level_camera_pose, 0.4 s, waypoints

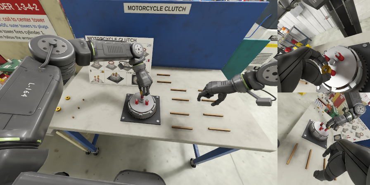R 287 357 266, 0 100 1, -90 -1 44, 27, tips 13 12 105, 12 66 105, 5 37 62, -8 34 55, -18 33 50. L 18 407 365, -1 100 0, -53 -1 85, 18, tips 12 -25 103, 20 -55 105, 6 -56 104, -8 -36 47, -18 -35 43. Base. Camera 509, 0 75 67, 100 0 0
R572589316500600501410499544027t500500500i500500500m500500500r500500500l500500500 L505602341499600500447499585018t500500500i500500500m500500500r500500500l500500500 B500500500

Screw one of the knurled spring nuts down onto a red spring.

R572589316500600501410500544027m499500500r501500500l500499500 L505602341500600500412500548024t500502500i500497500m500497500
